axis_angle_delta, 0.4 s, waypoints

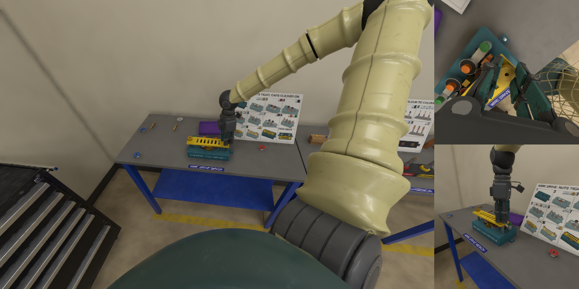R 582 -436 133, -1 0 -100, -97 25 0, 25. Base. Head -35 45. Camera 117 -47 702, 58 -41 -71, -57 -82 0

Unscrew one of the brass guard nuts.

position: -0.1 -0.1 0.0; rotation: 0.01 0.01 1.00 48.7; gripper: 1.8
base: 0.0 0.0 0.0
head: 0.3 0.0
